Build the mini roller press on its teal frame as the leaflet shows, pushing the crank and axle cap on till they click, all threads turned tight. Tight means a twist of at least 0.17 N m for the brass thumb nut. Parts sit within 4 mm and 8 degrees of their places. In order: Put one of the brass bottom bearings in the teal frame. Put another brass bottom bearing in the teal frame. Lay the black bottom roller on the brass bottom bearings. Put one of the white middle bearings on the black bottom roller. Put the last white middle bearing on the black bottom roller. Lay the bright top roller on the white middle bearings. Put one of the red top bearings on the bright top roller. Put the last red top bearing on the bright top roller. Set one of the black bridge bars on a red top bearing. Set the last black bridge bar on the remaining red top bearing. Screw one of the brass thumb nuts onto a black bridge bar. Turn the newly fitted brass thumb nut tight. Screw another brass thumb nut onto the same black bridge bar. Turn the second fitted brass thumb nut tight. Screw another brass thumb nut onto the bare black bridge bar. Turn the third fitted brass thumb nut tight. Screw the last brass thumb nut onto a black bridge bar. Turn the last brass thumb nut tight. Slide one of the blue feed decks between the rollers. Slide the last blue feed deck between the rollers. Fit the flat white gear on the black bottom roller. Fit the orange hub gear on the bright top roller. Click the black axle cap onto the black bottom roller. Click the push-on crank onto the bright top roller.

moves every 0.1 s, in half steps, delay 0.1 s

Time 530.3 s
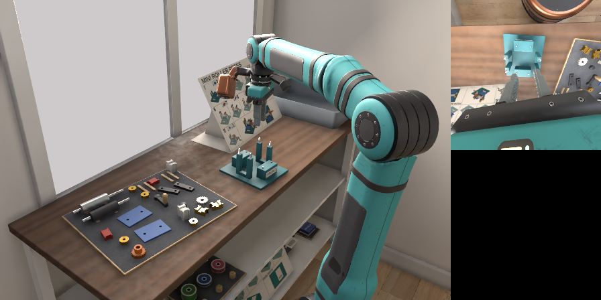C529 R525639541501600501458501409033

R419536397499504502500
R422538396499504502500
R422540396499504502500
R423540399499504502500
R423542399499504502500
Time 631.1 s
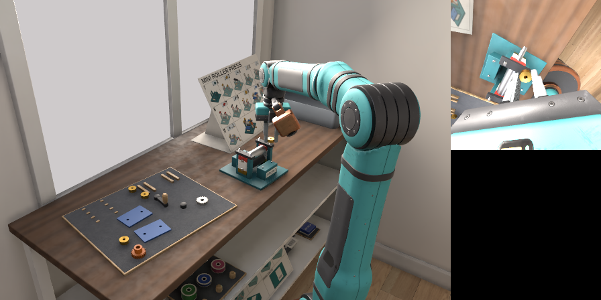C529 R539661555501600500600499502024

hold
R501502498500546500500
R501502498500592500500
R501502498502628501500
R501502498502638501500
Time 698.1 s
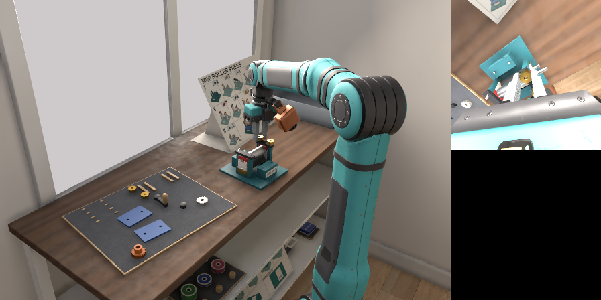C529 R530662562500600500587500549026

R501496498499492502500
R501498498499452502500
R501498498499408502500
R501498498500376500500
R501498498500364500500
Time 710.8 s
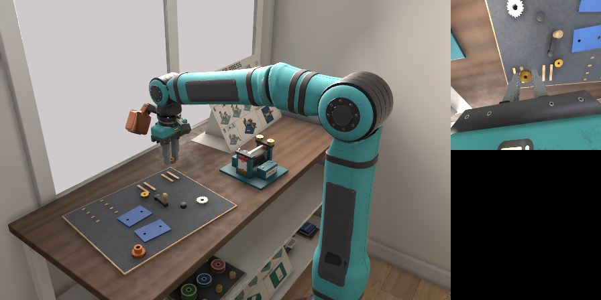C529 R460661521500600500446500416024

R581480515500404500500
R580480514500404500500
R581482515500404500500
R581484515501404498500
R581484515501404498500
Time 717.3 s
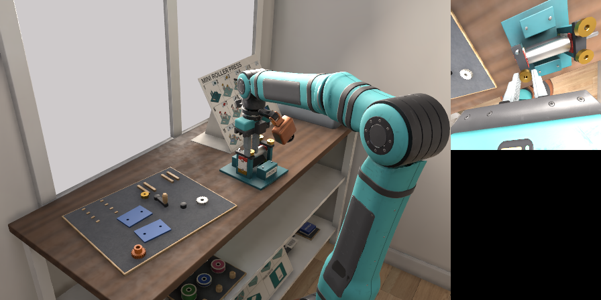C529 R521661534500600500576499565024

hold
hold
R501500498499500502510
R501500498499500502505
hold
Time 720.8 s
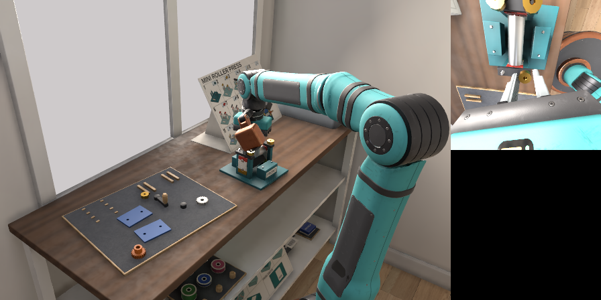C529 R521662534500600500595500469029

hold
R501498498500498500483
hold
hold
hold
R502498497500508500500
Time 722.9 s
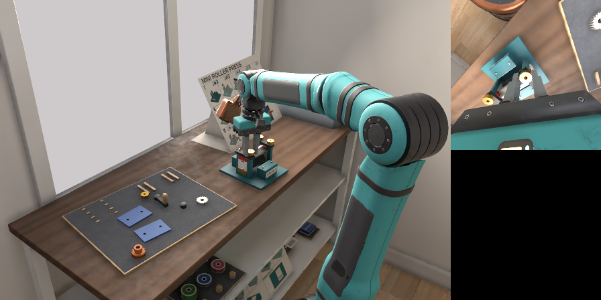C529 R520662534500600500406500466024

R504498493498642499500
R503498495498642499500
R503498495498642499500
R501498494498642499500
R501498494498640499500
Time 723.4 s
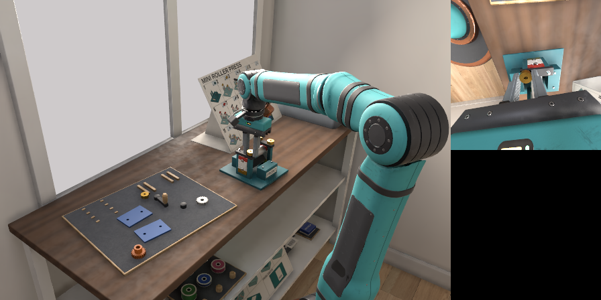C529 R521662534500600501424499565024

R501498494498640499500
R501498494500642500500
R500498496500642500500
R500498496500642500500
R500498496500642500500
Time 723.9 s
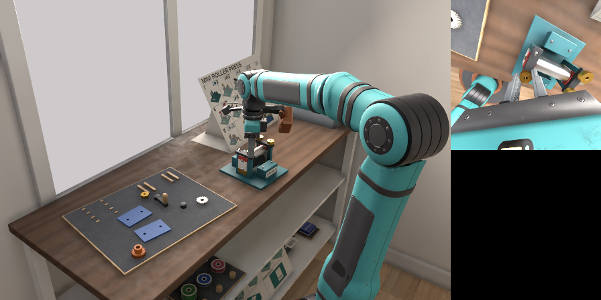C529 R521662534500600501517499599024

R500496496500634500500
R502496497500596500500
hold
hold
hold
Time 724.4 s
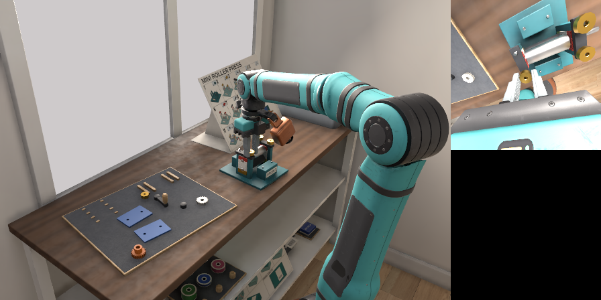C529 R521662534501600500578499562024

hold
R502496497500500500510
R502496497500500500505
hold
hold
R500498500500494500500
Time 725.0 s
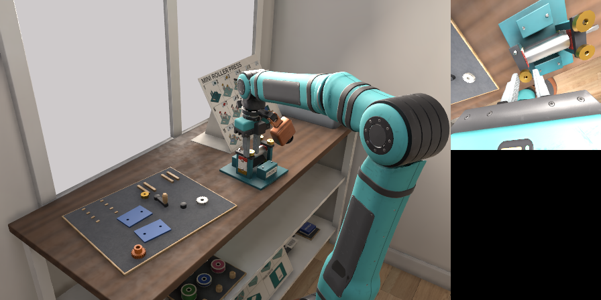C529 R521662534500600500579500562029

R501498498500454500500
R501498498500410500500
R501498498500376500500
R501498498500364500500
R501498498500360500500
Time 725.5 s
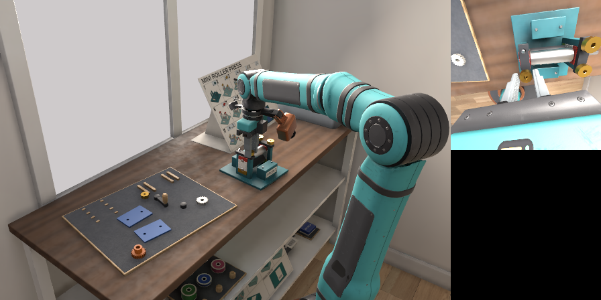C529 R521662534500600500547500588029

R501498498500360500500
R501498498500360500500
R501498498500360500500
R501498498500360500500
R501498498499360502500
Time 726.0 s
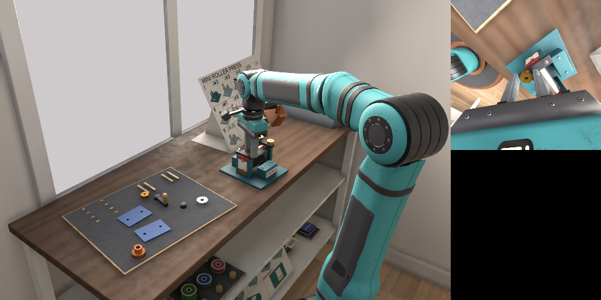C529 R521662534501600500447501585029

R501498498499360502500
R501498498499360502500
R502498497502360501500
R502498497502360501500
R502498497500360500500
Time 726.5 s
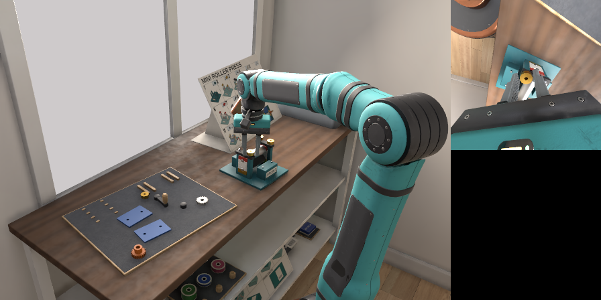C529 R521662534501600500400501497029

R501498498499360502500
R501498498499360502500
R503496499499360502500
R501496498500360500500
R501498498500360500500
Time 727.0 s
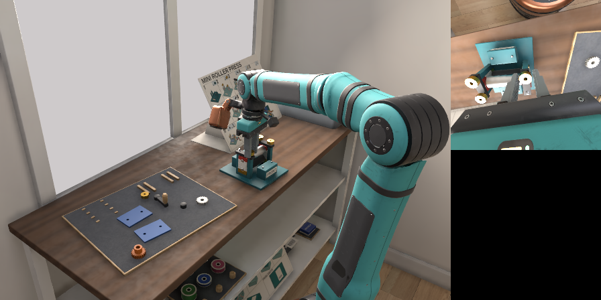C529 R521662534500600500462500407029

R501498498498360499500
R501498498498360499500
R501498498498360499500
R501498498500360500500
R501498498500360500500
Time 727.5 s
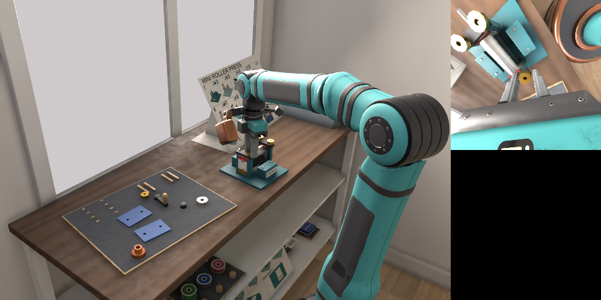C529 R521662534500600500553500415029

R501498498500368500500
R501498498498408499500
R501498498498452499500
hold
R501498498500498500483
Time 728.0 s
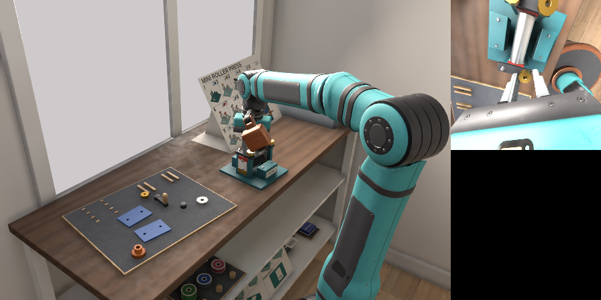C529 R521662534500600500598500481029

hold
hold
hold
R503498499500508500500
R503498499500546500500
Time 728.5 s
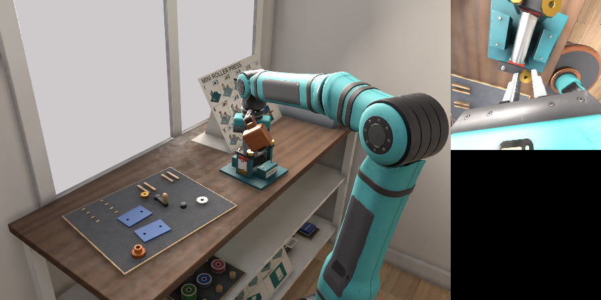C529 R521662534500600500598500481024

R503498499500592500500
R503498499500626500500
R504498498500638500500
R504498498501640498500
R504498498501640498500
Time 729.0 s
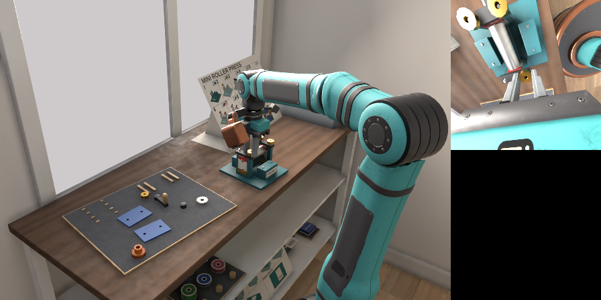C529 R520662534500600500553500415024

R504498498501642498500
R505498496500642500500
R505498496500642500500
R505498496501642498500
R506498494501642498500
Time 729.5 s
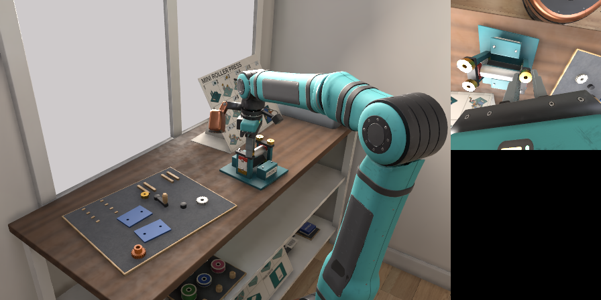C529 R520662534500600500462500407024

R506498494501642498500
R506498494501642498500
R503498495500642500500
R502498497500642500500
R502498497500642500500
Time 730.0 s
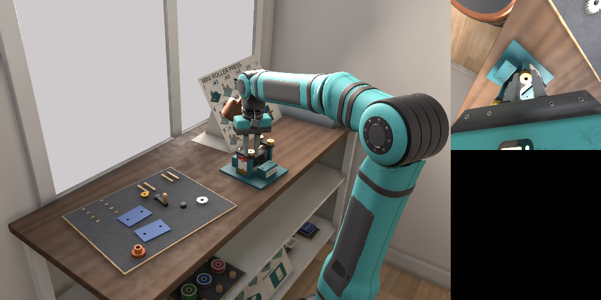C529 R521662534500600500400500497023

R502498497500642500500
R504498498500640500500
R504498498500640500500
R504498498500642500500
R504498498498642499500
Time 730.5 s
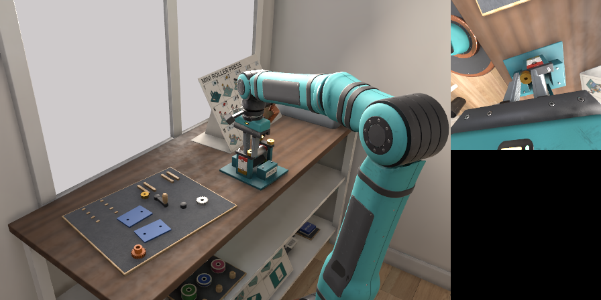C529 R520662534500600500438499579023

R505498496498642499500
R505498496498642499500
R505498496498642499500
R505498496498642499500
R505498496498634499500
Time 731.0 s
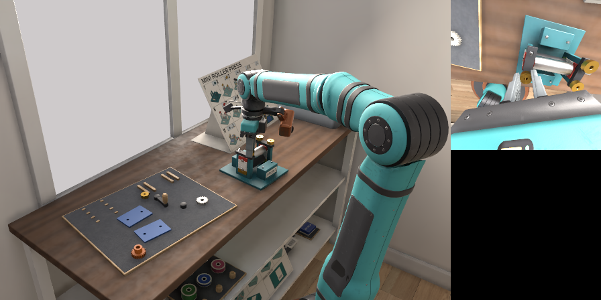C529 R520662534500600501537500593023

R506498494498594499500
R504498493498550499500
hold
hold
hold
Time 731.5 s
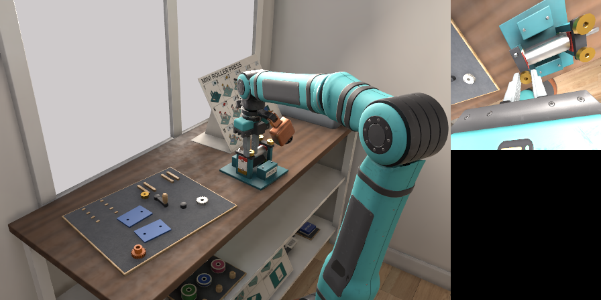C529 R520662534500600501579500562023

R504498493498500499510
R504498493498500499507
R502496497500494500500
R500498500500454500500
R500498500500410500500
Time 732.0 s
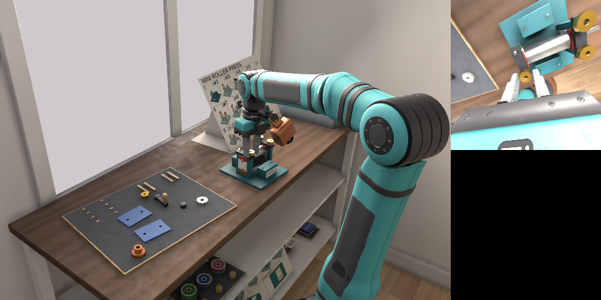C529 R521662534500600500574500567030

R501498498500376500500
R501498498500364500500
R502498497500360500500
R501498498500360500500
R501498498500360500500
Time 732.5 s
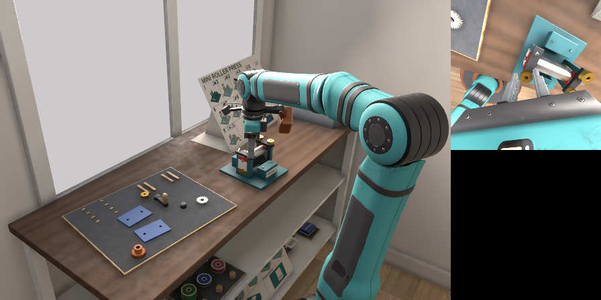C529 R521662534500600500497500600030

R501498498500360500500
R501498498502360501500
R501496498502360501500
R501496498502360501500
R502498497500360500500
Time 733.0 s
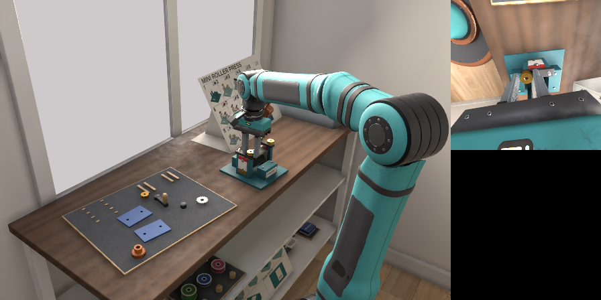C529 R521662534500600500412500547030

R502498497500360500500
R501498498500360500500
R503498499499360502500
R503498499499360502500
R503498499499360502500
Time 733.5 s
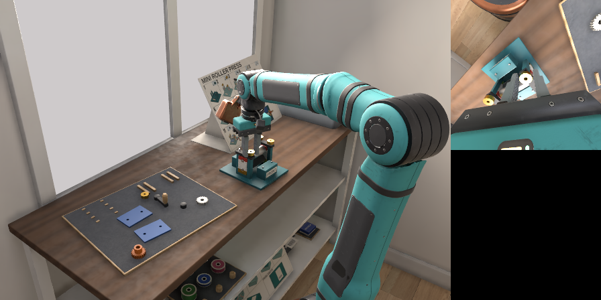C529 R521662534500600500415501447030

R501498498500360500500
R501498498500360500500
R501498498500360500500
R501498498498360499500
R501498498498360499500
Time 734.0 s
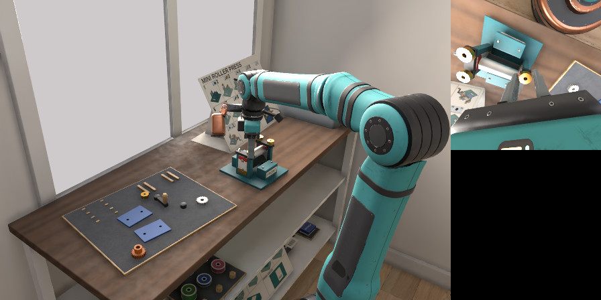C529 R521662534500600501503501400030

R501498498498360499500
R501498498500360500500
R501498498500362500500
R501498498500368500500
R501498498498406499500
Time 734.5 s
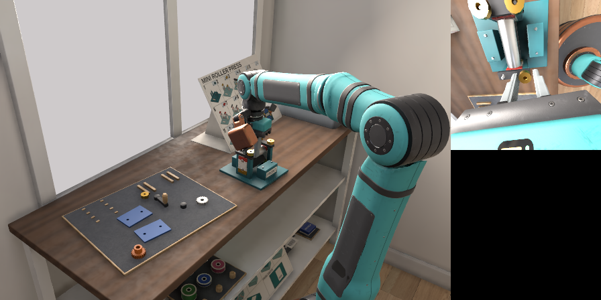C529 R521662534500600501588500452030

hold
hold
R501496498500498500483
hold
hold
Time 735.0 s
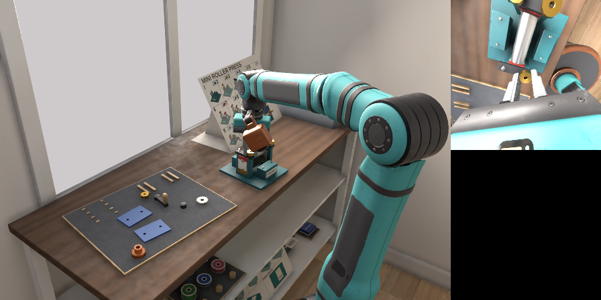C529 R521662534500600500598500482023

hold
R502496497500508500500
R502496497500548500500
R502496497500592500500
R504498498500626500500
R504498498500638500500
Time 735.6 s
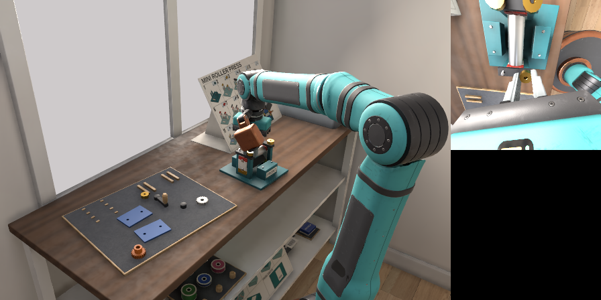C529 R520662534500600500588500452023

R504498498500640500500
R504496498500642500500
R504496498501642498500
R505496496501642498500
R505496496501642498500
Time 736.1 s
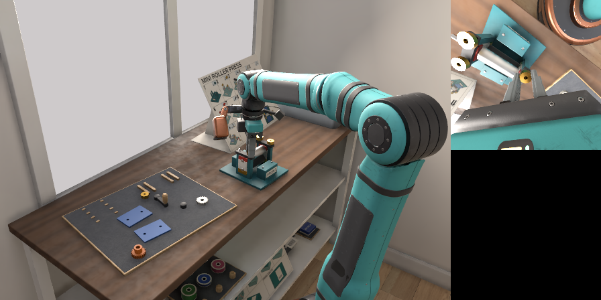C529 R520662534500600500503500400023

R505496496501642498500
R505496496501642498500
R503496495501642498500
R503496495501642498500
R503496495501642498500
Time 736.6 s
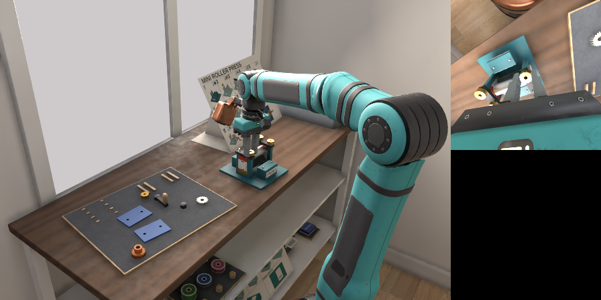C529 R520662534500600500415500447023

R503496495501642498500
R503496495501642498500
R503496495500640500500
R503496495500640500500
R501496494498642499500
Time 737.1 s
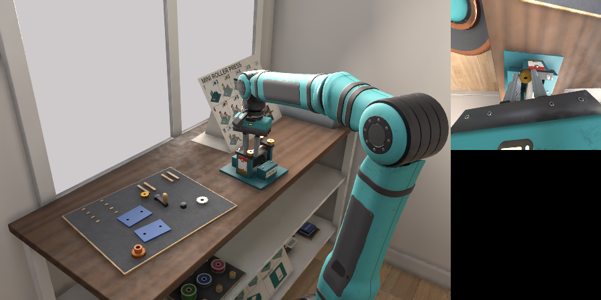C529 R521662534500600500412500547023

R501496494498642499500
R501496494500642500500
R501496494500642500500
R500496496500642500500
R500496496500642500500
